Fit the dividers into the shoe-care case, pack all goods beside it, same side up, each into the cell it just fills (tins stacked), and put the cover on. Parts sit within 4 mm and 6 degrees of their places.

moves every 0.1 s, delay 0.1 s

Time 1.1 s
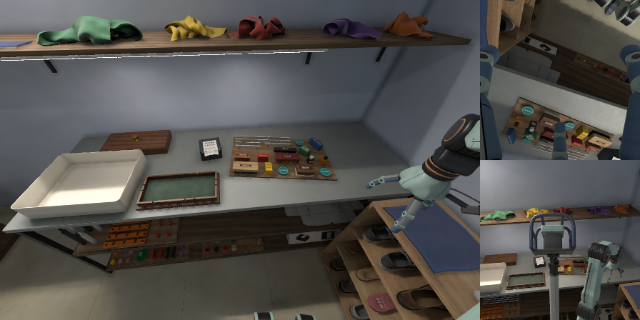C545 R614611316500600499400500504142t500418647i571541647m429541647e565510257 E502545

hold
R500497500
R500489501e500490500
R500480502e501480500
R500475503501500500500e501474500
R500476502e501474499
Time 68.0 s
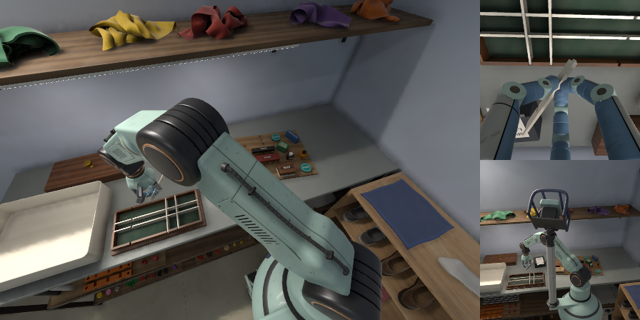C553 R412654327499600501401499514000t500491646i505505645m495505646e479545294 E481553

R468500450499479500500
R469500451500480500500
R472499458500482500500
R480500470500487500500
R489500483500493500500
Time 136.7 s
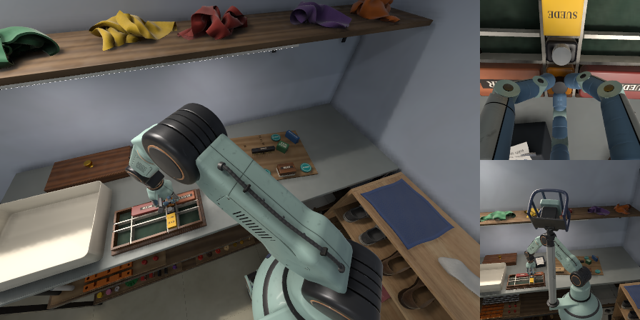C553 R424673329500600501402500518015t500485646i513507646m486508646e479549299 E481553

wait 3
Rt500506497i493495496m507495496
Rt500501500i499499500m501499500
Rt500498500i502501500m499501500
Rt500497500i503502500m497502500
hold
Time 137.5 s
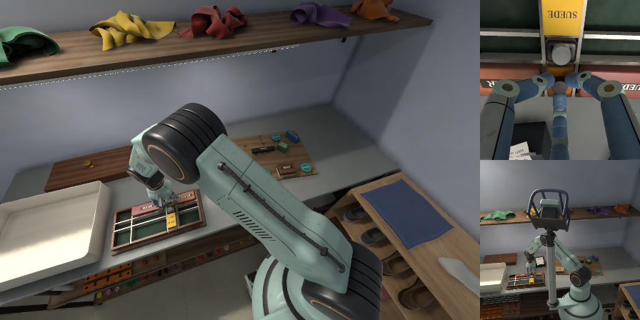C553 R424673329500600501402499518017t500483647i514508647m485508647e479549299 E481553

Rt500498500
R500496500t500494500i504503500m496502500
R500487500t500493500i504503500
R507480503501499500500t500496500
R524479509501498500500i502501500
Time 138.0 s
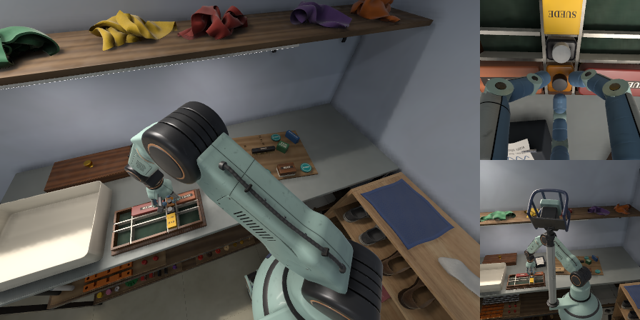C553 R424670329500600501402499518028t500477646i518511646m481511647e480547298 E482553

R541484515500497500500t500491500i509505500m491505500
R551491519499496499500t500479500i519511500m481511500
R556496521500495499500t500479500i519511500m481511500
R556498521500495499500
R556499521500495499500t500495500
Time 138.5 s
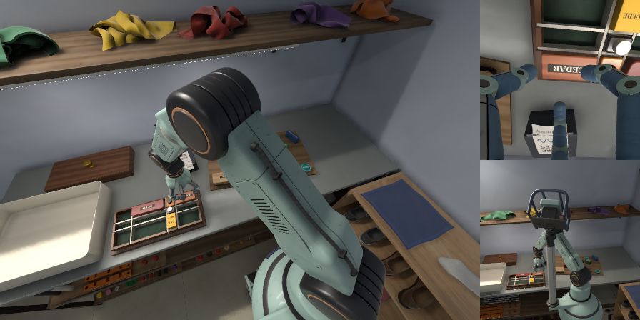C553 R446663337499600501401499511065t500458646i535520647m465520647e493535302 E481553

R557499522500495499500
R558499522500495499500m499501500
R557499521500495499500
R556499521500495499500
R556499521500495499500
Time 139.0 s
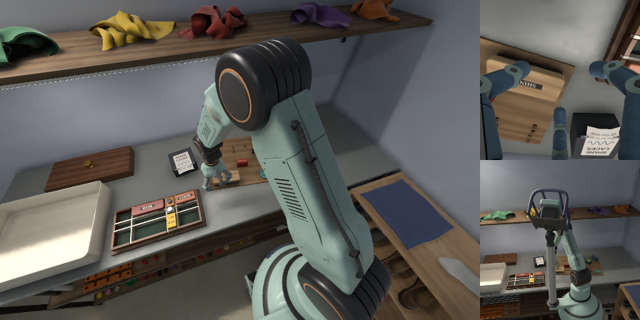C553 R477662348499600501400499501077t500453646i540523646m460523647e509529309 E481553

R555498521500495499500
R556498521500495499500
R557499521501496499500
R558499521501496499500
R557499521500495499500
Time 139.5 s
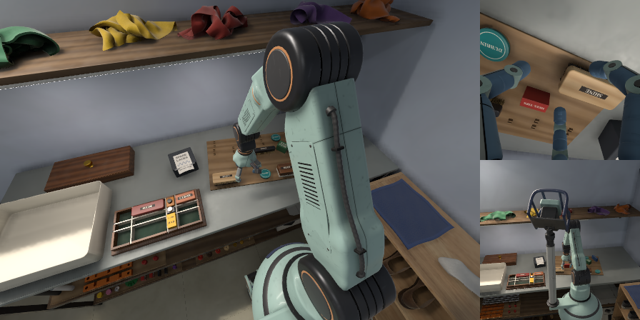C553 R508662360499600501400499492078t500453646i540523646m459523647e526526315 E482553

R554498520500495499500
R548499518500496499500
R536499514500497499500
R523500509500498499500
R510500504
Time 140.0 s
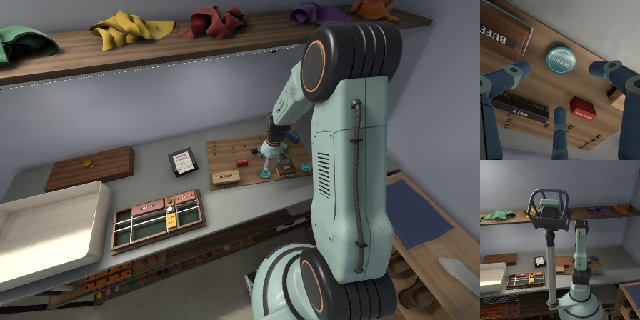C553 R534661370499600500401499484078t500453646i540523646m459523647e540527319 E481553

hold
hold
hold
B500497500
B501490500
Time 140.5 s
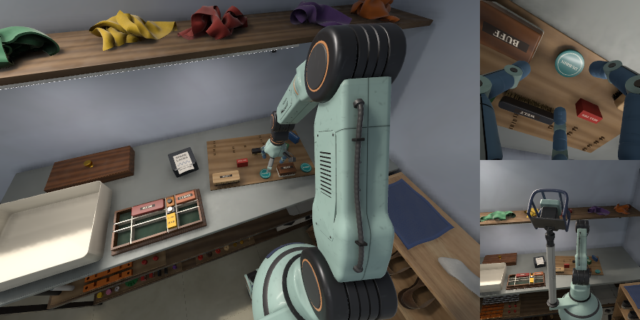C553 R537661371500600500401500483078t500453646i540523646m459523647e541528320 E482553

B501481500
B501475500
B502471500
B502470500
B502471500
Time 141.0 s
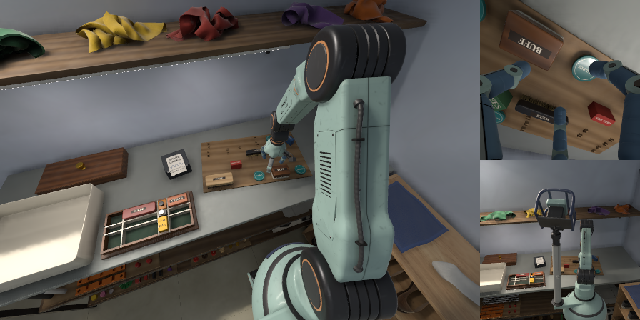C553 R537661371500600500401500483078t500453646i540523646m459523647e541528320 E481553

B502475500
B501482500
B500489500
hold
hold
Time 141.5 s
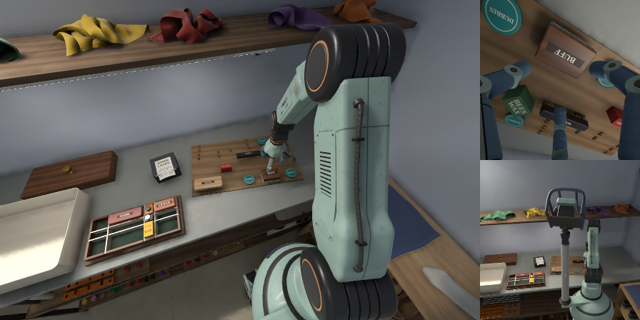C553 R537661371500600500401500484078t500453646i540523646m459523647e540528320 E481553

hold
hold
hold
R504509496
R506518492
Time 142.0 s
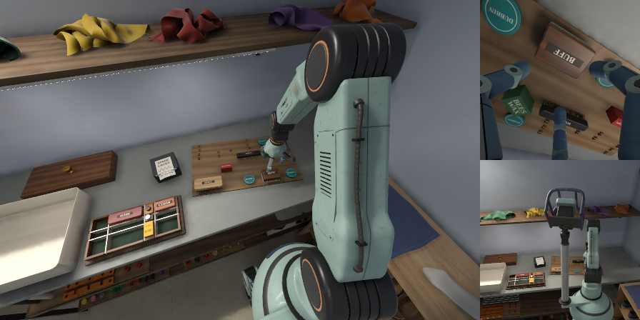C553 R537661371500600500401500484078t500453646i540523646m459523647e541528320 E482553

R508527490
R508531490500499500500
R505526494
R501518498
R500508500
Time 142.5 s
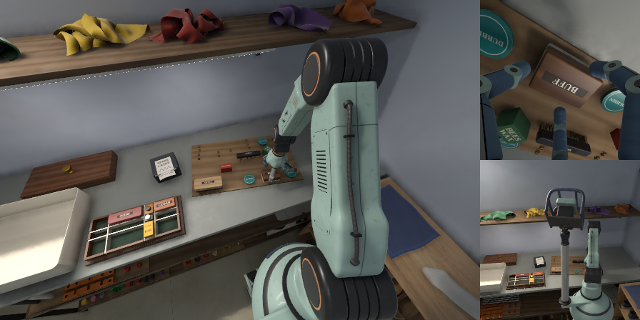C553 R540674367500600500402500483078t500453646i540523646m459523647e542534326 E481553

R500502500
hold
hold
Rt500505500i496497500m504498500
hold
Rt500505500i496497500m504497500
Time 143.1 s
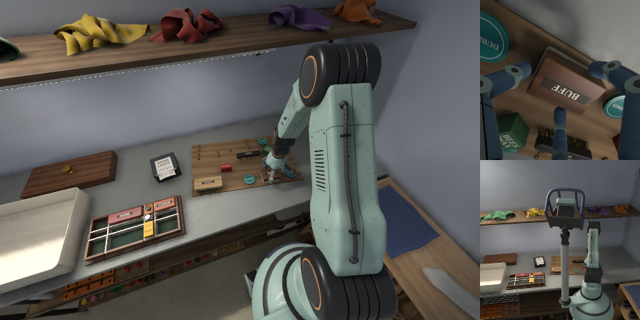C553 R540676367500600500402500483073t500455647i539522646m461523647e542536327 E481553

Rt500505500i496498500m504497500
Rt500505500i496498500m504497500
Rt500505500i496498500m505498500
Rt500502499m504498499
Rt500506499i490495498m510495498
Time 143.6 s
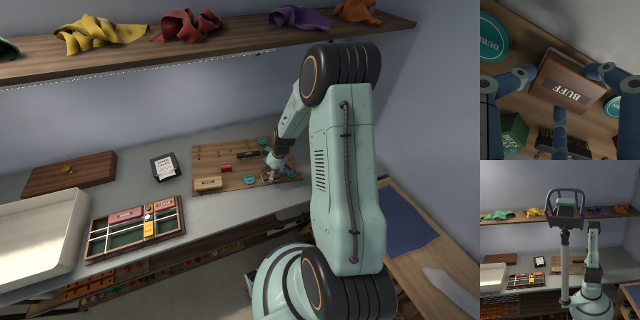C553 R540676367500600500402500483063t500461647i535520647m465520647e542536327 E481553

Rt500511497i484491495m516492495
Ri484491495m516492495
R500498500i484493495
R500490500m516493496
R499480499
R494470496i483495496m516494496
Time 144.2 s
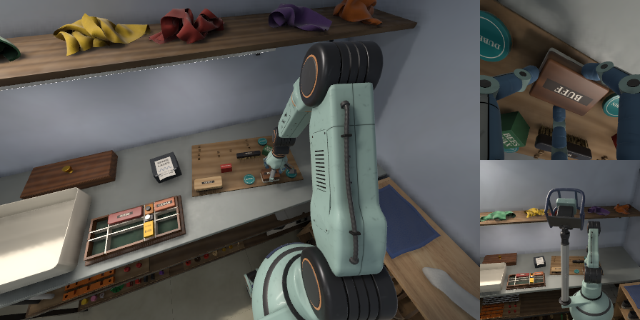C553 R540675366500600500401500483059t500464646i534517646m466518646e542534326 E481553

R486467492
R470475484499499500500
R455488476499498500500
R446496472500498500500
R445499471500498501500m517495495
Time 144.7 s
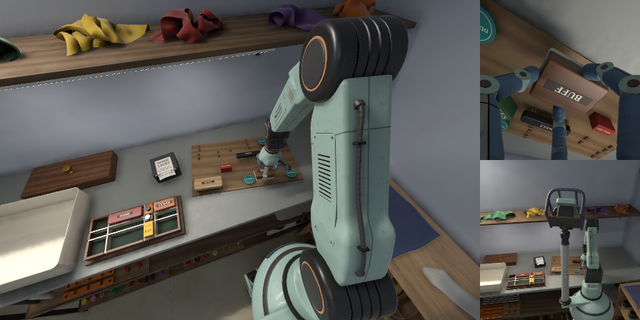C553 R528662360500600500402500481059t500465646i534518646m466518646e536524316 E481553

R446500471499498501500
R447500471499498501500
R445500471500498501500i482495495
R444500471500498501500
R446500471499497501500
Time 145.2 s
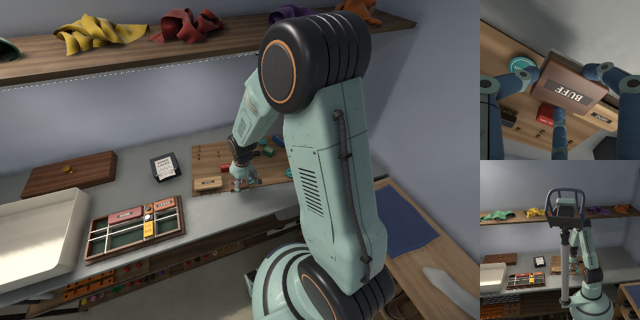C553 R499661344500600500403501478059t500465646i534518646m466519646e520522307 E481553

R447500472
R445500471499498501500
R445500471500498501500t500506498i482495495m518495495
R445500471500498501500
R446500471499498501500
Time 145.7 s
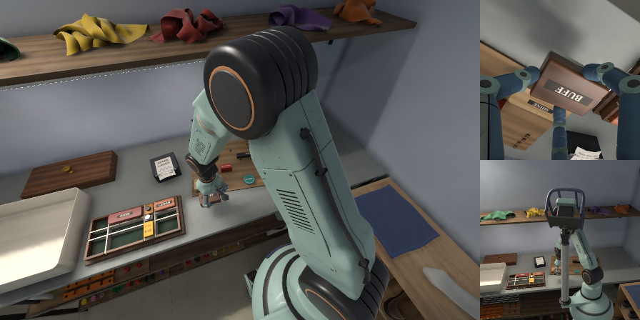C553 R469661328500600501404501474059t500465645i534519646m466519646e504524299 E481553

R446499472499498501500t500506499i482496496
R446499472499498501500i482496495
R448500472500498501500m518496496
R450500473500498501500
R461500479t500505499
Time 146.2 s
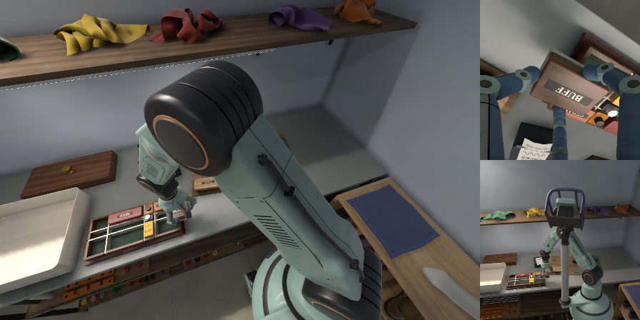C553 R440661312500600500405501470059t500466646i534519646m466519646e489530290 E481553

R475500487499499501500m518495495
R487499493
hold
R500500500i482496495
hold
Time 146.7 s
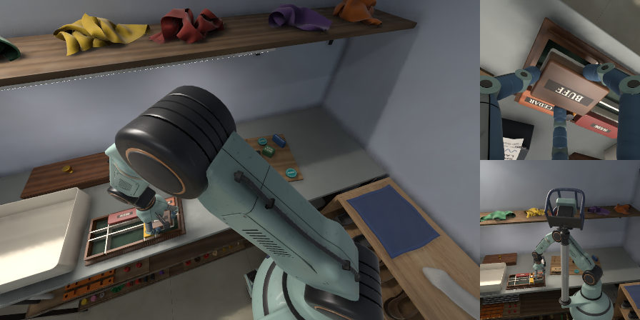C553 R427661305500600500405500469059t500466646i533519646m466520646e483534286 E481553

R501501501t500504499
R503505502501499501500m518496495
R505509502501499502500
R504513501
R502513500500500501500
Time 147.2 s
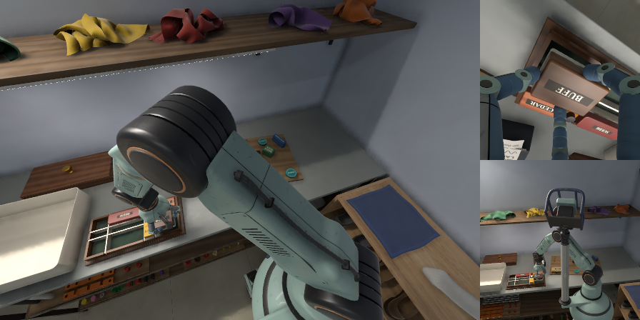C553 R429664306498600501405499468059t500466646i533520646m466520646e483535287 E481553

R500508500
R500503500
Rt500503499i482497495m519496495
hold
hold
Rm519497495
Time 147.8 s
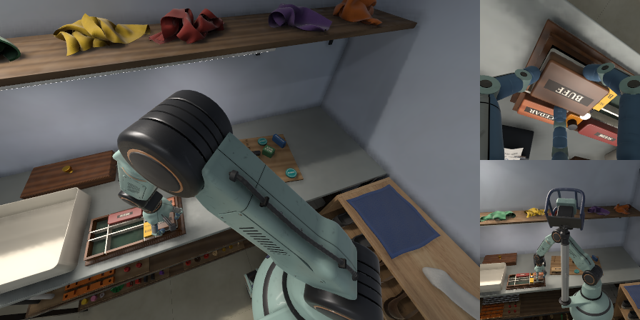C553 R429667306497600501405498468059t500465646i533520646m466520646e482537287 E481553

R500501499
R500502499
R500504500
R500505500
R500505500
R500504500
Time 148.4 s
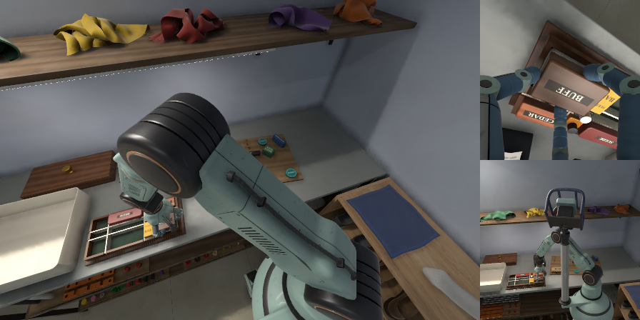C553 R429669306498600501405498468059t500466646i534520646m466520646e481538288 E481553

R500504500
R500504500
R499505500
R499505500
R500504500
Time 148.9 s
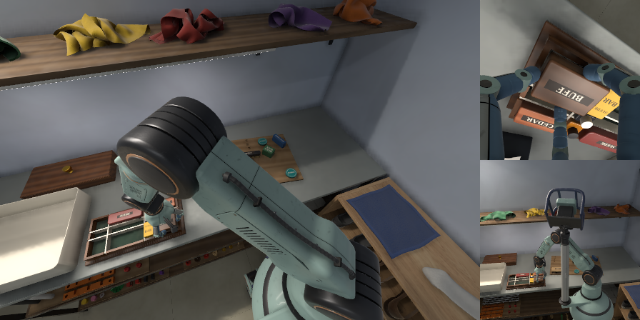C553 R429672306497600501405498468059t500466646i534520646m466520646e480539288 E481553

R500504500
R500504500
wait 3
Rt500501500i490498498m510498498
Rt500501500i499500500m501500500
Rt500498500i502501500m498501500
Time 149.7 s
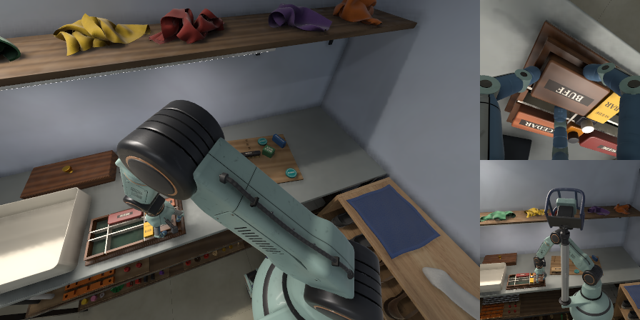C553 R429674306497600501405498468059t500466646i534520646m466520646e479541289 E481553

Rt500496500i503502500m497502500
Rt500495500i503502500m497502500
hold
Rt500496500i501500500m499500500
Rt500496501
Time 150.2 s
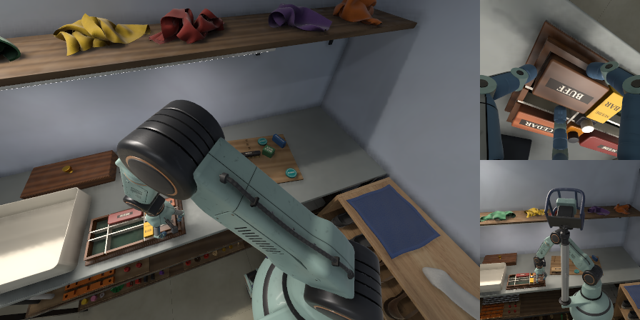C553 R429674306497600501405498468068t500461646i538522646m462522647e479541289 E481553

R500495500t500493501i503502500m497501500
R501484500i503502500
R510478509500499500500
R524479524500498500500
R537486537500497499500
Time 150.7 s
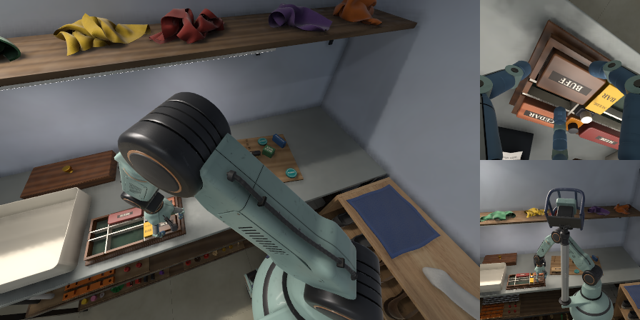C553 R431668307497600501406498467077t500453647i540523646m460523647e483536289 E482553

R543493544500497499500
R545498545500497499500t500512500i490494500m510494500
R545499544501497499500
R546498545501497499500t500507500i494496500m506497500
R546498546501497499500t500504499i494497499m506497499
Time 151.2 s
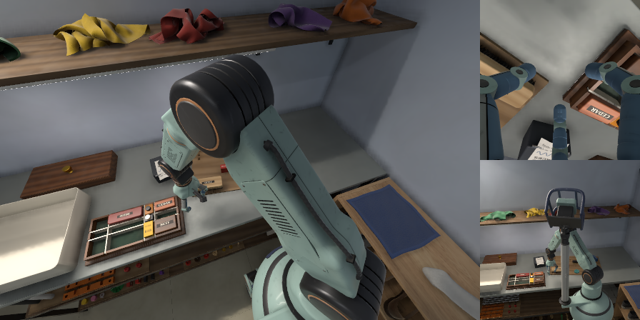C553 R453664329498600500408498462062t500462647i534520647m466519647e496531300 E481553

R545499544500496499500t500502500i497498500m503498500
R545499544500496499500t500505499i495497499m506497499
R545499544501497499500t500500501i500500501m500500501
R545498545501497499500t500500501m499500500
R544498544501497499500t500499500
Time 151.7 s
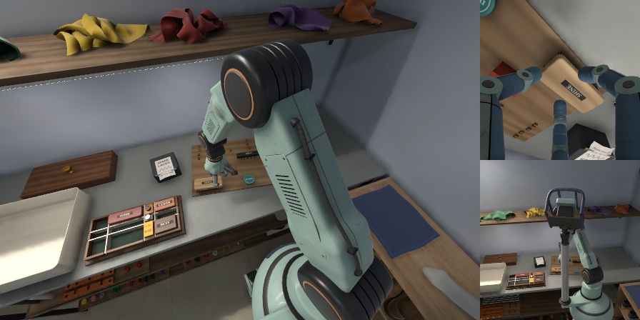C553 R478663355498600500410498456049t500467646i528516646m472516646e510531312 E482553

R544499544501497499500
R545499544500497499500
R545498545500497499500
R545498545501497499500
R545499544501497499500
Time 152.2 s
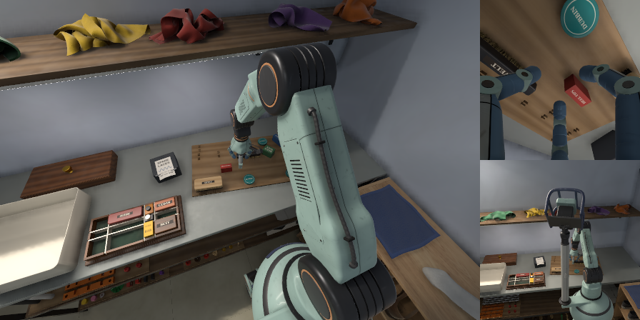C553 R503662379499600499413498450052t500466646i530517647m470517646e524536324 E482553

R544499543501496499500
R545498544501496499500
R546498545501497500500
R545499544500497500500
R545499544500497499500
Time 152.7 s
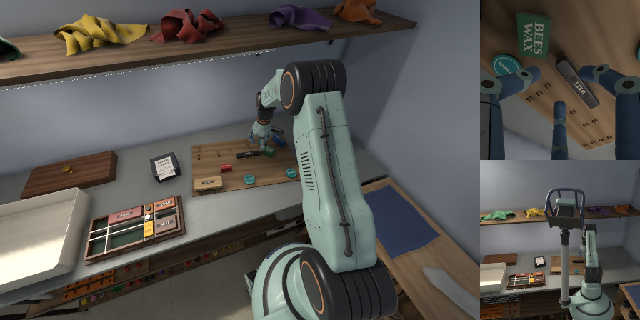C553 R528661404499600500417499445052t500466646i530517647m470517646e537546335 E481553

R543498544501497499500
R537498537501497499500
R528499527
R515500515501499500500
R505500506
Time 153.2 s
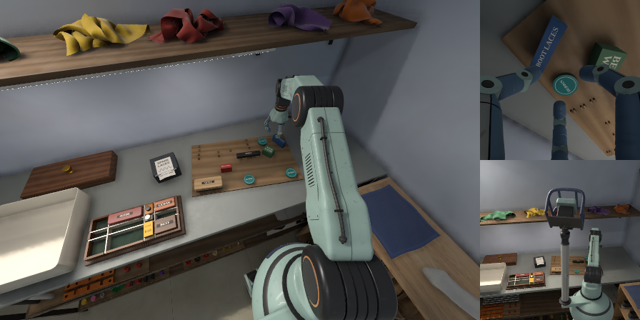C553 R549661424500600499420499440052t500466646i530517647m470517646e548565344 E481553

hold
hold
R500500500
hold
R502505499
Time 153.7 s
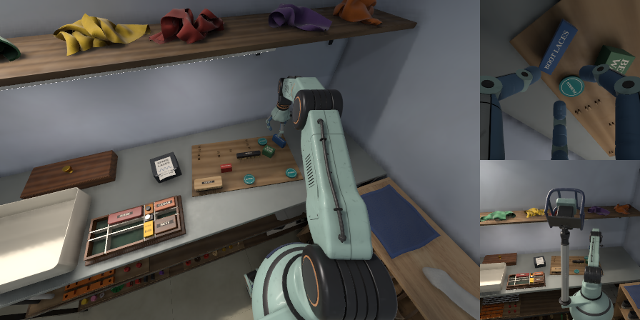C553 R550661426500600500420500440052t500466646i530517647m470517646e549567345 E481553

R506513498
R510523496
R511530496
R509530497
R504522499
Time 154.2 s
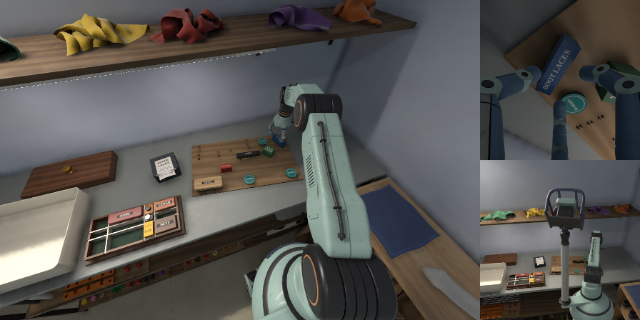C553 R554672424499600500420499440052t500466646i530517647m470517646e551570346 E481553

R501512500
R500505500
hold
hold
R499500499
Rt500505500i495497499m504498500
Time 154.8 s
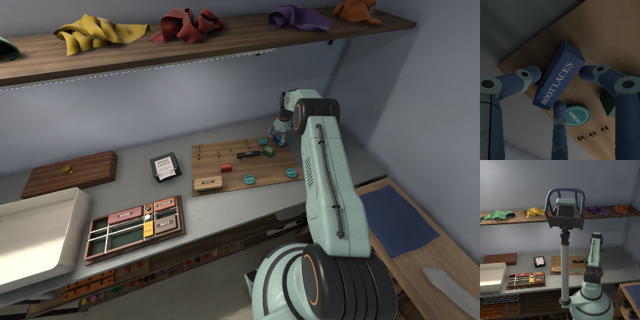C553 R555676424500600500420500440052t500466646i530517647m470517646e551574347 E481553

hold
Rt500505500i495497499m504498500
Rt500505500i496498500m504498500
Rt500505500i496498500m504498500
Rt500505500i496498500m504498500
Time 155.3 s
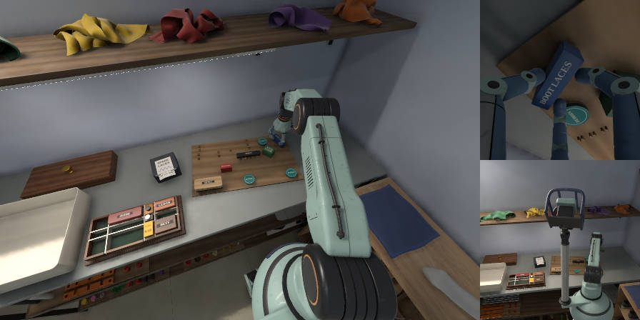C553 R555676424500600500420500440041t500472646i524514646m475514646e551574347 E481553

Rt500499500i496498500m504498500
Rt500499500i501500500m504497500
Rm504497500
Rm502499500
Rt500505498i494496498m504497498
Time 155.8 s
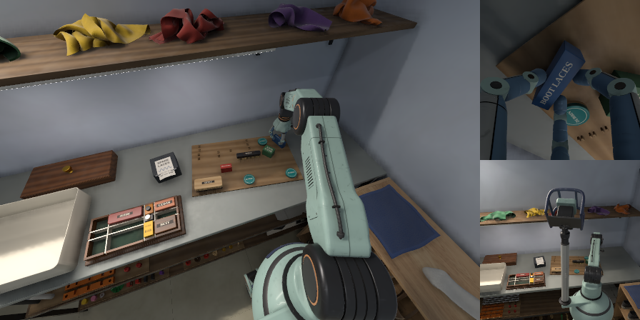C553 R555676424500600500420500440035t500473647i522513647m480512647e551574347 E481553

Rt500509497i489494496m508495496
R500498500t500511496i487492495m511493494
R500489500
R499479500t500511496
R496469497t500510496i494494497
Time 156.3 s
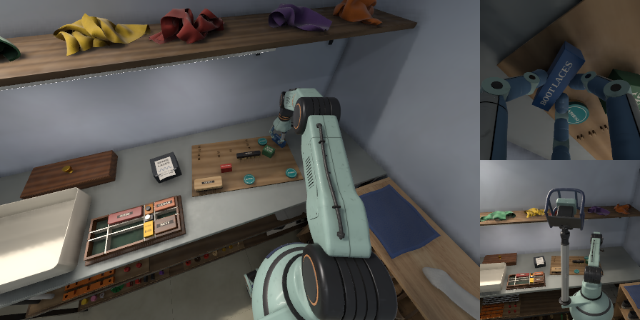C553 R555674424500600500420500440025t500475646i514511644m486511644e551572346 E481553

R490464491500498500500m506494497
R475472479500493500500
R461486468500489500500
R453494462499488499500
R451498460499487500500
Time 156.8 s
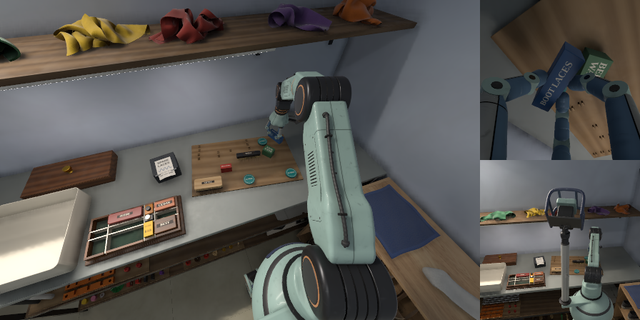C553 R545660416500600501426500433023t500475646i513511644m488511644e546554340 E481553

R451500461500487500500
R451500460500487500500
R451500460499487500500
R451500460499487500500
R451500460499486501500
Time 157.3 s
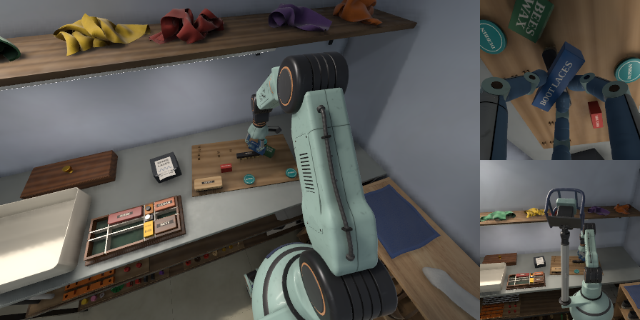C553 R518660394500600501444501417023t500475646i513511644m488511644e532540329 E481553

R452500460499487501500
R452500461499487500500m503493497
R451500460500487500500
R452500461500487501500
R452500461499487501500m504494497
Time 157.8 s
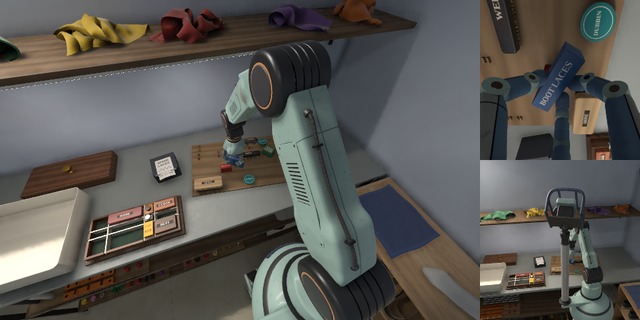C553 R491660372500600501467501405023t500475646i513511644m488511644e518533319 E481553

R452499462499487500500
R451500460500487500500
R451500460500487501500
R453500461499488501500
R452500460499487500500
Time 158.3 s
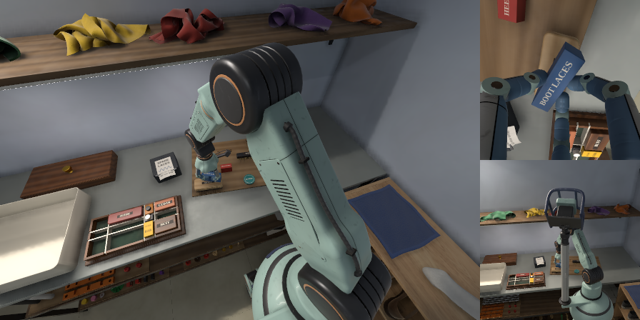C553 R465660350500600501492501400023t500475646i513511644m488511643e504531308 E482553

R451500461500487500500
R452500461500487501500
R453500460499487501500
R453500461499487501500
R455499463499488500500
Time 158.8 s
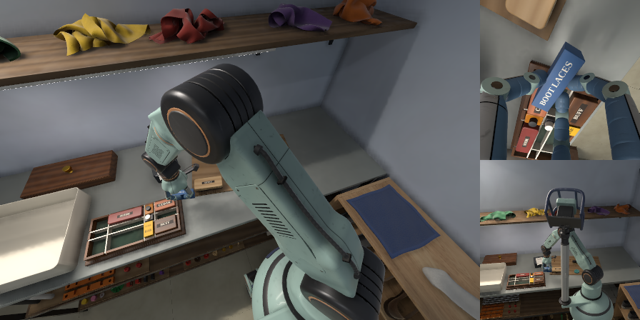C553 R439660328500600500517500401023t500475646i513511644m488511643e490534297 E482553

R466500472500491500500
R478500482500494501500
R489500491
hold
R500500500
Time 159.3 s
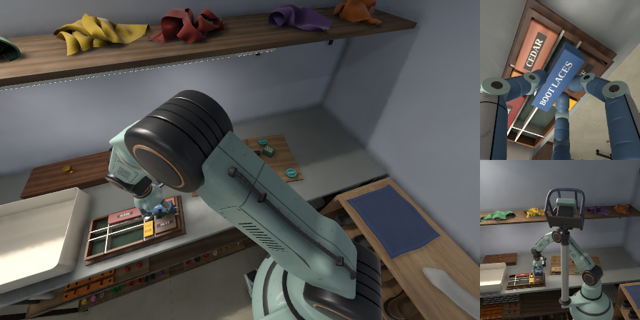C553 R422660315500600500531500405023t500475646i513511644m488511643e482538290 E482553

hold
R500501500
R500506500503499501500
R500512499506499501500
R500515499
R500515499502500500500
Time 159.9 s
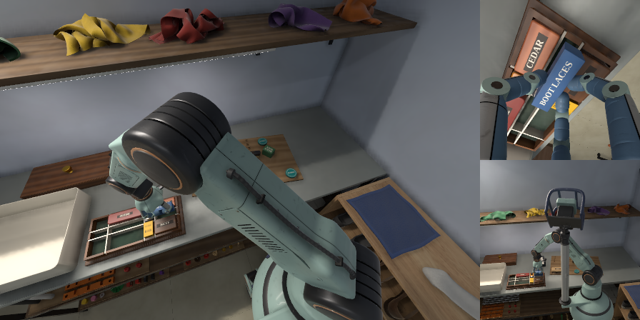C553 R422662314499600505532505405023t500475646i513511644m488511643e481539289 E481553

R500510500
hold
hold
hold
R500500501
R500501502
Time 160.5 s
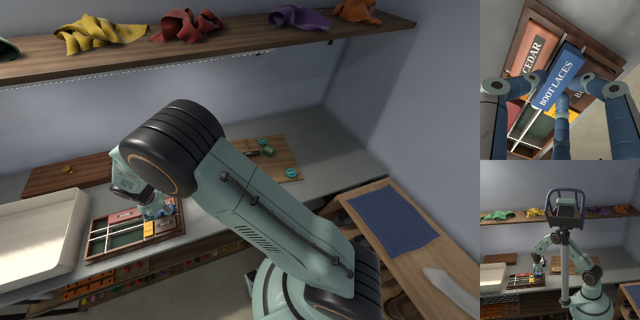C553 R422667314499600506532506405023t500475646i513511644m488511643e479541289 E481553

R500503501
R500504500
R500505500
R500505500
R500505500
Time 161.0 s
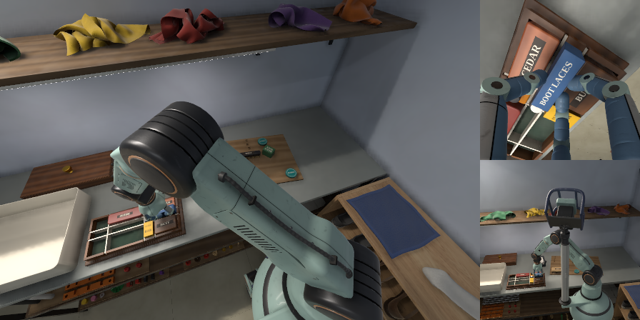C553 R422669315499600506532506405023t500475646i512511644m488511643e479542290 E481553

R500505500
R500500500
R500499500
hold
hold
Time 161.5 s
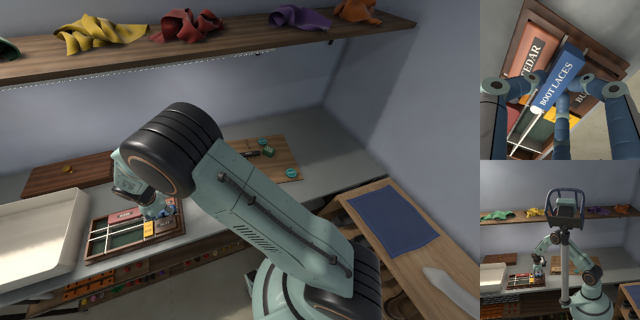C553 R422669315499600506532506405022t500475646i512511643m488511643e478542290 E482553

hold
hold
R500496499
R500492499
R500494500
R500498500
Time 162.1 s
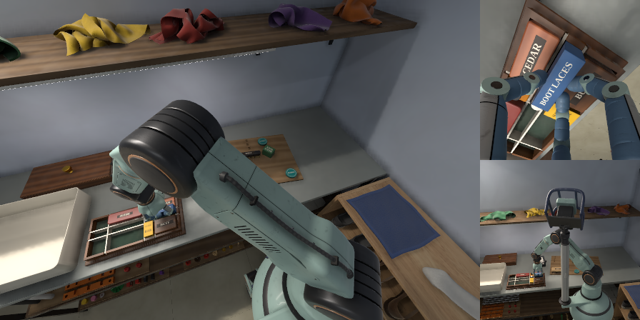C553 R422667315499600506532506405022t500475646i512511644m488511643e479541289 E482553

hold
hold
R500500500500500501500
R500501500500501502500
R501502500500501502500
R500503500
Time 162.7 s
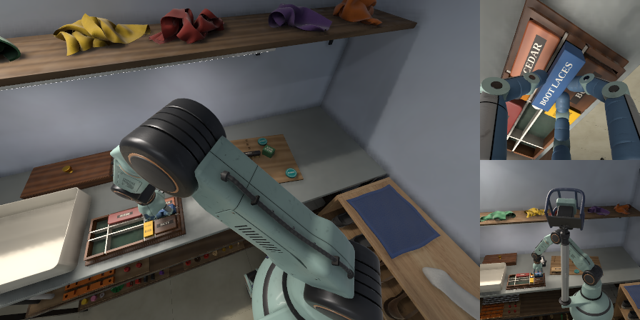C553 R422667315497600506531507405022t500475646i512511644m488511643e479541289 E481553

R500504500500500501500
R500505500
R500505500
R500505500
R500505500
